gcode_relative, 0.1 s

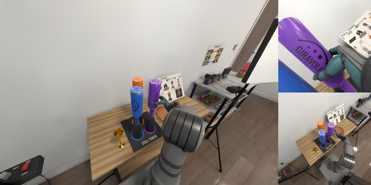R 408 -192 318, 61 79 0, 79 -61 0, 63, tips 12 1 105, 17 76 105, 3 77 105. Base. Camera 18 117 706, 73 -39 -56, -47 -88 0

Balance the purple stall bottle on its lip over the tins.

G91 G1 X0.7 Y0.7 Z-4.5 A0.0 B0.0 C0.0 S48.2
